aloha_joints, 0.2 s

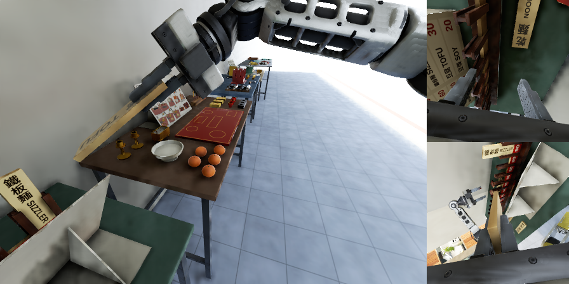R joints 119 34 -94 93 -27 58 43, 399 35 423, -15 82 -56, 10 -55 -83, 10. L joints 105 112 -89 92 -78 100 123, 251 572 206, 18 -24 -95, 65 76 -7, 66. Torso joints 351. Base. Camera 128 -19 498, 84 -18 -51, -21 -98 0
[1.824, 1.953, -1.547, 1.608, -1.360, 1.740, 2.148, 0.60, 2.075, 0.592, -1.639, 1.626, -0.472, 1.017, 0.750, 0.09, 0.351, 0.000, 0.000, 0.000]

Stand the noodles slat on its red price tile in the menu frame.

[1.787, 1.982, -1.686, 1.536, -1.423, 1.564, 2.071, 0.60, 2.076, 0.591, -1.638, 1.623, -0.470, 1.019, 0.751, 0.00, 0.350, 0.000, 0.000, 0.000]
